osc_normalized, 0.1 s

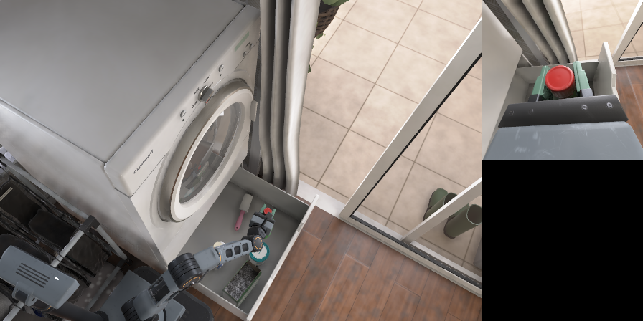R 690 -212 575, 96 10 -27, 10 -100 -1, 35. Camera 67 -384 2212, 42 22 -88, 52 -85 4

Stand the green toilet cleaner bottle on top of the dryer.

[-0.001, 0.000, 0.028, 0.000, 0.000, 0.000, 0.97]
